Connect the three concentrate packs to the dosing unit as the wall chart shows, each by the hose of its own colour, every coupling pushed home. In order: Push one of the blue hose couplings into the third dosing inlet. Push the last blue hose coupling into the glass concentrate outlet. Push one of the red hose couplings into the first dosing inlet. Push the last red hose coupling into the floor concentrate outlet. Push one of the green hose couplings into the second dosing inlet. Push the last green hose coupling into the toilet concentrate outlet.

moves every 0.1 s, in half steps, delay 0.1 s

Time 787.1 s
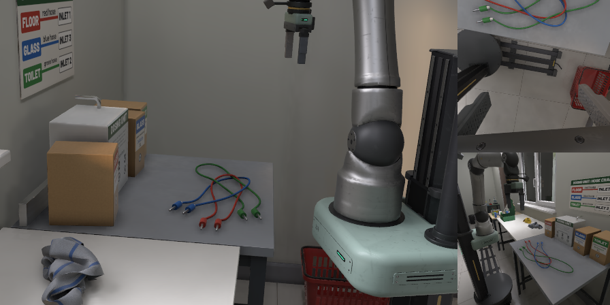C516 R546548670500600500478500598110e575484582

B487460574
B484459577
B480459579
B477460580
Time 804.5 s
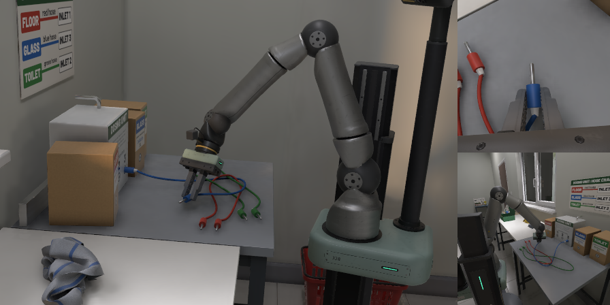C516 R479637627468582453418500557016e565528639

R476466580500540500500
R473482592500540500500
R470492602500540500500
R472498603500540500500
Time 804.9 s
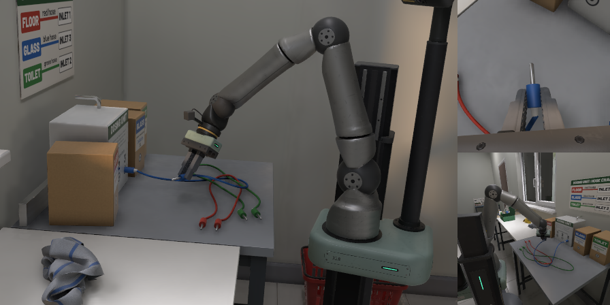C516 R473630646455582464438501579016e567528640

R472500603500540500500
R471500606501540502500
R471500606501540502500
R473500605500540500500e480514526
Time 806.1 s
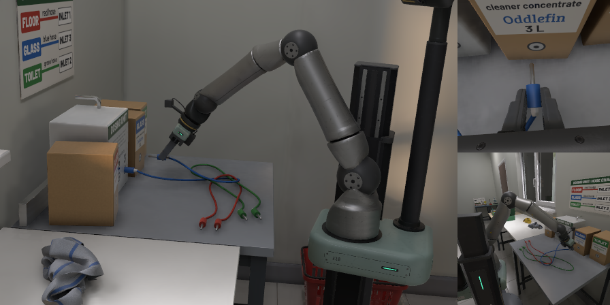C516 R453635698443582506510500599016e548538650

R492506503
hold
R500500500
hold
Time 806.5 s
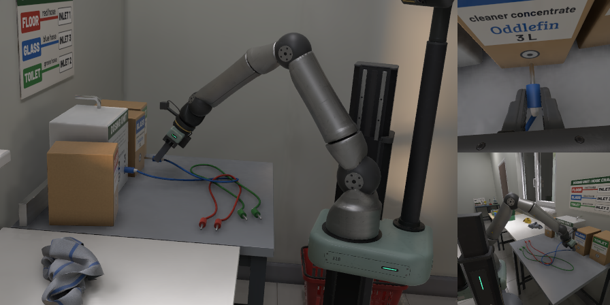C516 R450637699444582508515500599016e546540650

hold
R496500498
R490500497501502502500
R484500500
R480500503
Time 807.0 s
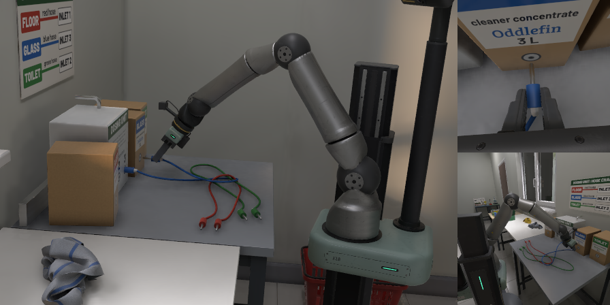C516 R449637699443582509516500599016e545540650

R478502504
R480500503
R478500502
R477500503
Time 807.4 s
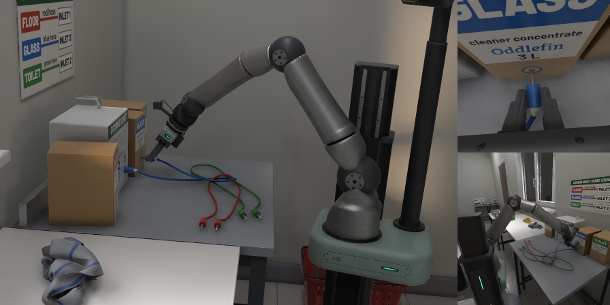C516 R444637700443582509516500599016e542542650

R474500503
R474500503
R470500503
R470500503
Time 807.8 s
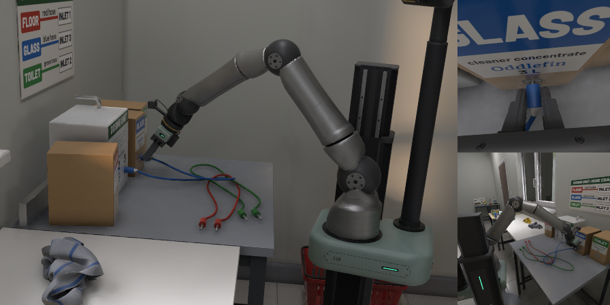C516 R440637700444582509516500599016e538544650

R470500503
R462500504
R467500503
R476500501
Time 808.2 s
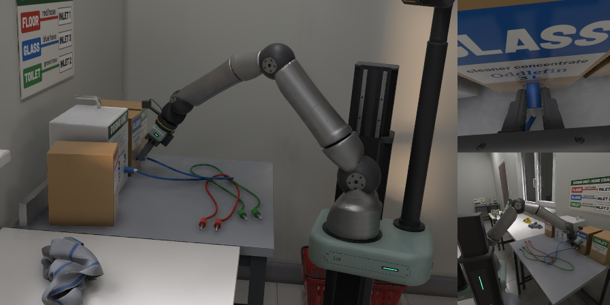C516 R436637701445583509516500599016e535547650

R482498499
hold
hold
R490500497
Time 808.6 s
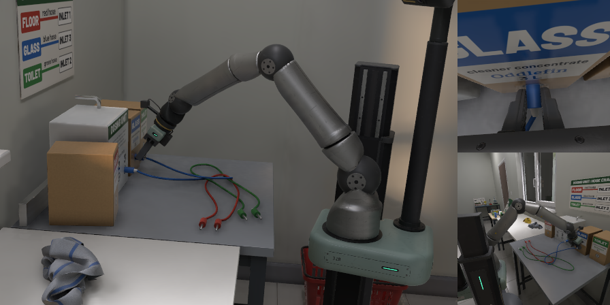C516 R435637701445583509516500599016e534548650

R499500496
R502498496
hold
hold
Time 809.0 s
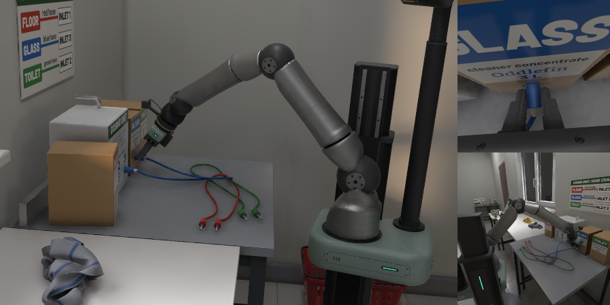C516 R435637701444582510516499599016e535547650

R500500500500500500500
hold
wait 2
R500500500500500500517
hold
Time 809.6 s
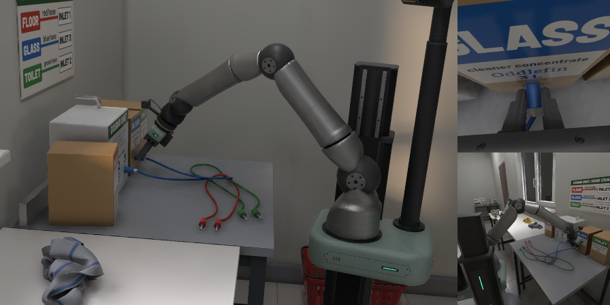C516 R435637701444582510516499599017e535547650

hold
hold
R503496498
R507488492498496501500
R513476485498490501500
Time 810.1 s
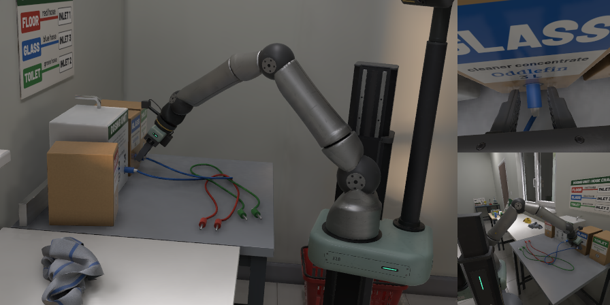C516 R436636701444582509516499599033e536546650

R525464468498480501500
R534462446500466500500
R542468427500456500500
R547480410498450501500
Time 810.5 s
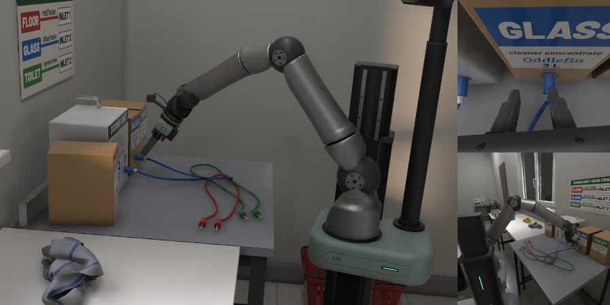C516 R442629692442582498496500600033e546539650

R553490403498448501500
R556500400499446498500
R560504398499446498500
R561506399499448498500
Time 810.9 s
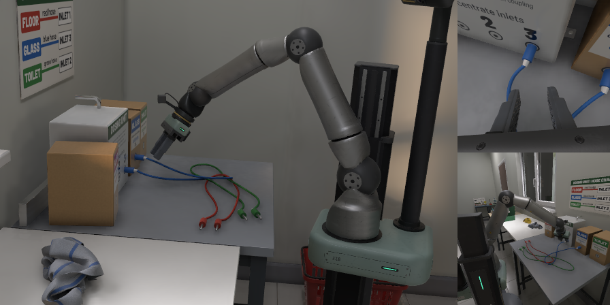C516 R452627673446581478462500592033e553535649

R561504399500448500500
R561504399500446500500
R562504401499446498500
R562504401499448498500
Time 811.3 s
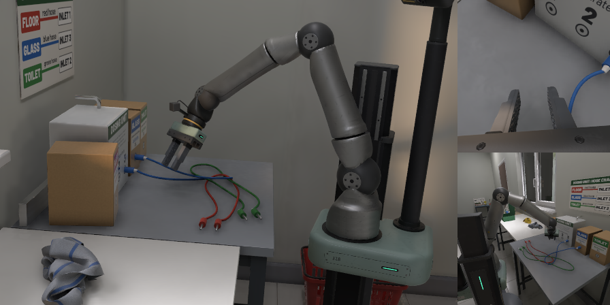C516 R467628647461582457425499566033e561531644

R562506404499450498500
R563508405499452498500
R559514410499458498500
R556518416499462498500
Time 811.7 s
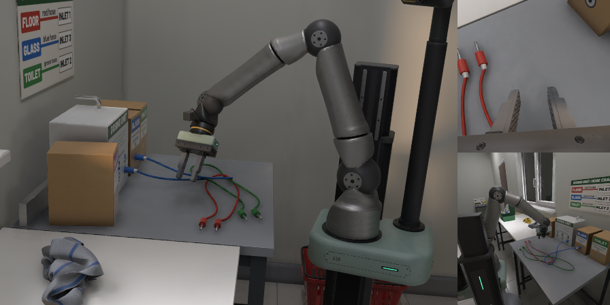C516 R480629626480582446406500535033e564529640

R551520422499468498500
R542516434499474498500
R530512454500482500500
R517508474500488500500
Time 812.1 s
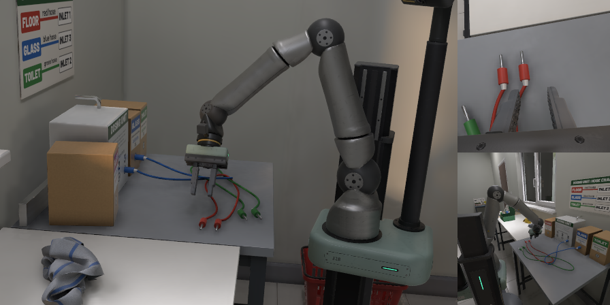C516 R489633611492581442401501514033e564528637

R509502488
R502502496
hold
hold
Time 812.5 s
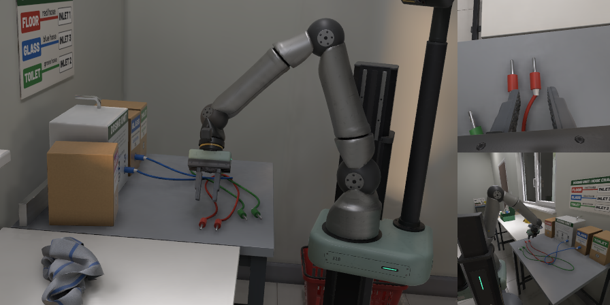C516 R492634607495581442400501509033e564528636

R498512491
R497528480501502502500
R495544471
R497552470
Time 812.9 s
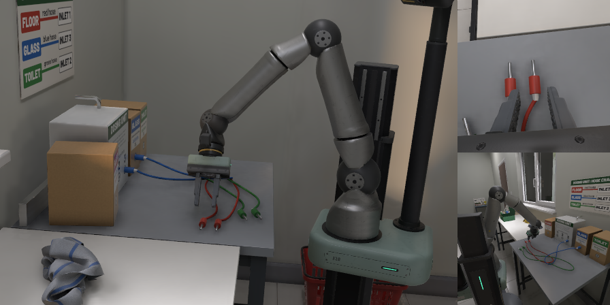C516 R491640603494582442400500510033e560530637

R496544478
R499528486
hold
hold
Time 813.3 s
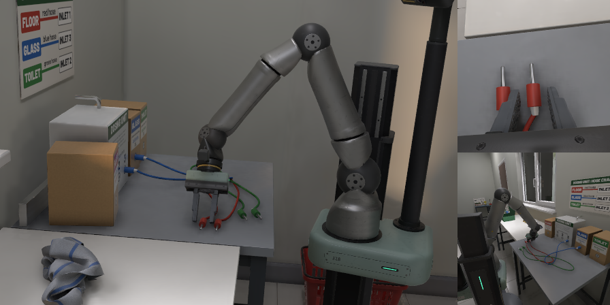C516 R491647600494582442400500510033e555532638

R500500500
R500502500500500500466
R500500500
hold
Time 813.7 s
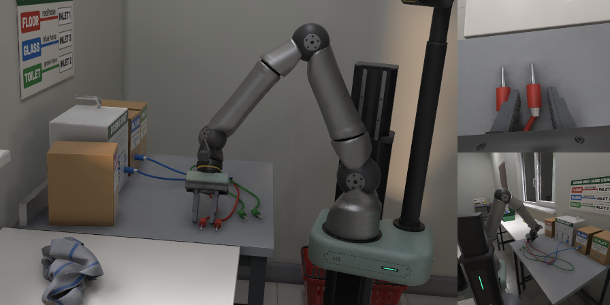C516 R491647600494582442400500510019e555532638

hold
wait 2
R498492501500504500500
R495480504500508500500
R486464508500518500500
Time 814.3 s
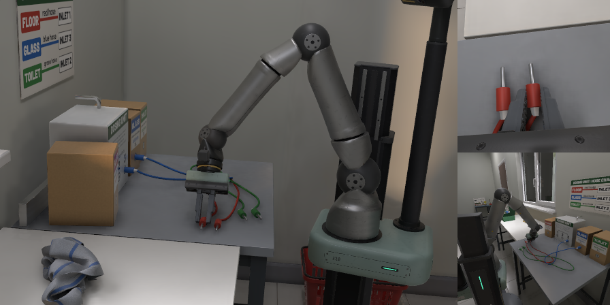C516 R490646600494582443401500511016e555532637

R477452513500530500500
R468446517500540500500
R460448524500548500500
R452460530500552500500
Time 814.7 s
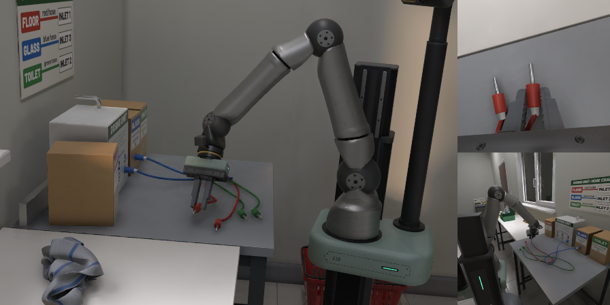C516 R486636603482582445405500532016e564528634

R446474537500554500500
R436486545500554500500
R433494547501552502500
R430498550501552502500
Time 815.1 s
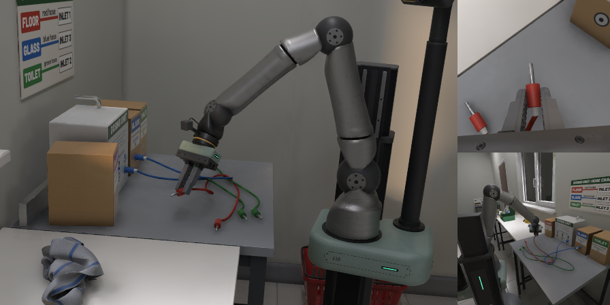C516 R474630611462582457426501567016e568526632

R430500550500554500500
R431502549500552500500
R434504546503552500500
R438510541503550500500
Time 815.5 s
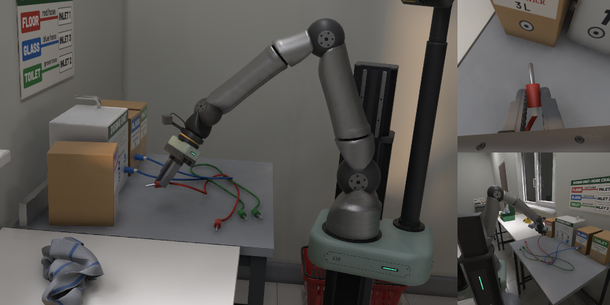C516 R458630622448582475458501591016e562528631

R442518533501546502500
R445526527500542500500
R453526521500538500500
R467520513503528500500
